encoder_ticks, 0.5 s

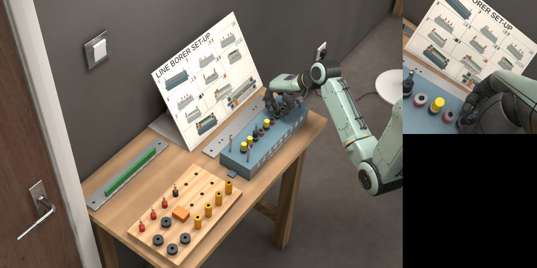R joints 40 2 111 17 -78 -24, 504 -256 101, 4 1 -100, 97 -25 3, 22, tips 19 36 148, 31 77 150, 8 77 150, -13 50 74. Torso joints 721. Base. Camera 71 1035 1426, 33 -59 -73, -87 -49 0
2505,2071,3306,2242,1166,1778,22,19,36,148,31,77,150,8,77,150,-13,50,74,721,0,0,2048

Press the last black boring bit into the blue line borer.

2486,2101,3393,2226,1057,1828,22,19,36,149,31,77,150,8,76,150,-13,48,79,721,0,0,2048
